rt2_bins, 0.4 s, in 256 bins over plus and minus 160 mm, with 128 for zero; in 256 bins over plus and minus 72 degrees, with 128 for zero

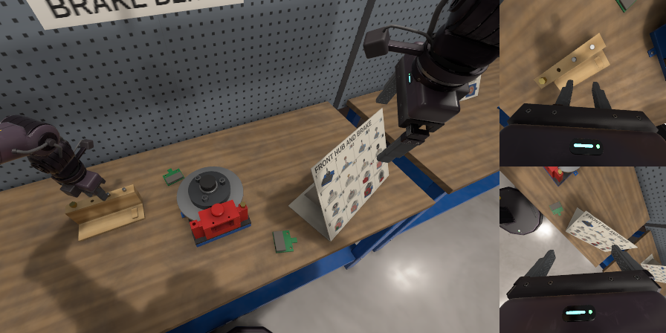R 444 -233 522, 29 0 -96, 94 -19 28, 110. L 523 472 177, 12 5 -99, -25 -97 -8, 37. Base. Head 0 50. Camera 132 1 788, 64 0 -77, 0 -100 0

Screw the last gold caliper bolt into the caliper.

0 128 128 128 128 128 128 0 129 203 124 120 124 180 170 128 128 128 128 128
